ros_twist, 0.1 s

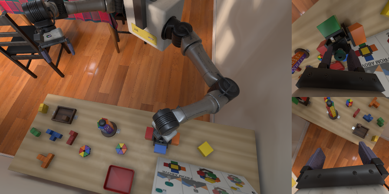R 560 -60 348, 26 46 -85, 90 -43 4, 94. L 501 477 170, 0 0 -100, 17 99 0, 42. Base. Camera 647 544 864, -30 -32 -90, -65 75 -5

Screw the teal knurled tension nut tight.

right_twist: {linear: {x: 0.000, y: 0.000, z: 0.000}, angular: {x: 0.00, y: 0.00, z: 0.00}}
right_gripper: {position: 0.094}
left_twist: {linear: {x: 0.000, y: 0.000, z: 0.000}, angular: {x: 0.00, y: 0.00, z: 0.52}}
left_gripper: {position: 0.042}
cmd_vel: {linear: {x: 0.000, y: 0.000}, angular: {z: 0.00}}
